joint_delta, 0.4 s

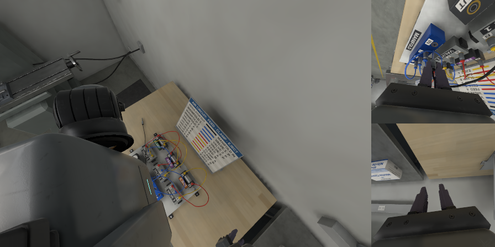R joints -49 22 -5 130 7 -38 4, 300 -277 216, 68 1 -73, -18 97 -16, 31. L joints -18 45 -108 102 64 -12 2, -41 126 108, 48 -42 -77, 75 65 12, 12. Torso joints 737. Base. Head 68 69. Camera 181 52 964, 14 33 -93, 93 -37 0

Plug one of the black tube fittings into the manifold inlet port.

R500500500499500501500500 L497515477494520519513488 B500500500 E500500
